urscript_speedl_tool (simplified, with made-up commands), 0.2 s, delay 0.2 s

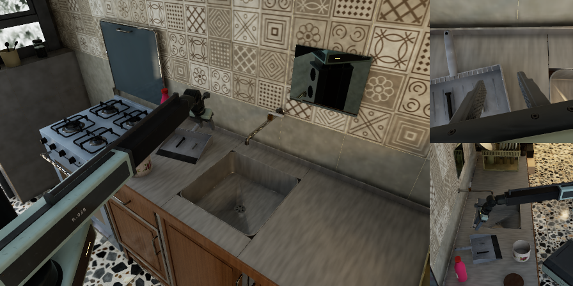R -69 796 1317, 20 87 44, 91 0 -41, 55. Camera 1816, -2 57 82, 100 4 0

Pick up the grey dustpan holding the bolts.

speedl(in_tool([-0.050, 0.000, 0.093, 0.00, -0.01, 0.00]), a=5)
rq_move(128)
